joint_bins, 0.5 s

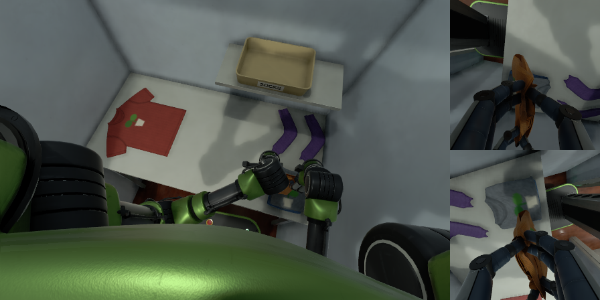R joints -3 -32 141 -8 -70 -162, 320 -214 241, 1 6 -100, -97 23 1, 0, tips 0 -7 143, 12 6 146, -12 7 146. L joints -60 -3 118 -32 -90 -123, 321 -102 241, 0 -10 -99, 100 2 -1, 1, tips 0 11 144, 12 -8 146, -12 -8 146. Torso joints 765. Base. Camera 89 10 967, 39 7 -92, 19 -98 0

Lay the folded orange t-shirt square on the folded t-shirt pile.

131 128 127 132 128 126 0 128 128 128 128 128 128 128 128 128 128 128 127 128 128 128 0 128 128 128 128 128 128 128 128 128 128 129 124 126
